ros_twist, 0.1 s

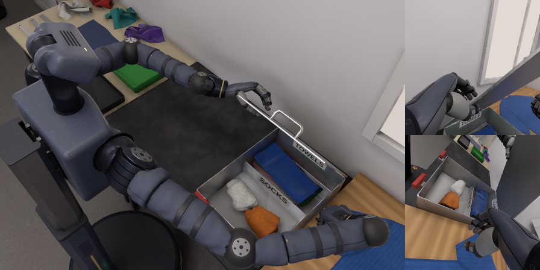R 416 -646 1013, 4 -9 -100, 33 94 -7, 24, tips 15 27 124, 21 67 125, 4 66 125, -13 67 122, -27 69 109. L 542 -268 1141, 5 -86 -51, -86 22 -46, 17, tips 15 -30 125, 21 -61 125, 4 -62 125, -12 -62 122, -28 -65 109. Base. Camera -145 -738 2062, 41 45 -79, 73 -68 -1

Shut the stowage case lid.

right_twist: {linear: {x: 0.000, y: 0.000, z: 0.000}, angular: {x: 0.00, y: 0.00, z: 0.00}}
right_gripper: {position: 0.024}
right_thumb: {thumb_x: 0.000, thumb_y: 0.000, thumb_z: 0.000}
right_index: {index_x: 0.000, index_y: 0.000, index_z: 0.000}
right_middle: {middle_x: 0.000, middle_y: 0.000, middle_z: 0.000}
right_ring: {ring_x: 0.000, ring_y: 0.000, ring_z: 0.000}
right_little: {little_x: 0.000, little_y: 0.000, little_z: 0.000}
left_twist: {linear: {x: -0.002, y: -0.006, z: 0.000}, angular: {x: 0.00, y: 0.00, z: 0.00}}
left_gripper: {position: 0.014}
left_thumb: {thumb_x: -0.005, thumb_y: -0.013, thumb_z: -0.008}
left_index: {index_x: 0.000, index_y: 0.000, index_z: 0.000}
left_middle: {middle_x: 0.000, middle_y: 0.000, middle_z: 0.000}
left_ring: {ring_x: 0.000, ring_y: 0.000, ring_z: 0.000}
left_little: {little_x: 0.000, little_y: 0.000, little_z: 0.000}
cmd_vel: {linear: {x: 0.000, y: 0.000}, angular: {z: 0.00}}
